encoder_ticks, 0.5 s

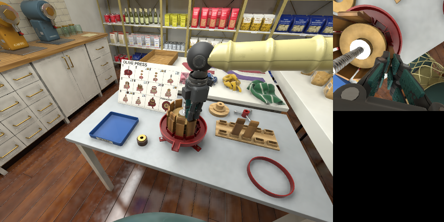R joints 119 33 78 120 -66 -83 -37, 568 -11 980, -1 0 -100, -88 -48 1, 8. Torso joints 495. Head 11 40. Camera 134 15 1353, 75 14 -64, 19 -98 0
3406,2428,2936,3408,1298,1105,1628,8,495,2169,2503

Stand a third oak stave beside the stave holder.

3430,2501,2927,3409,1307,1073,1649,0,495,2171,2502
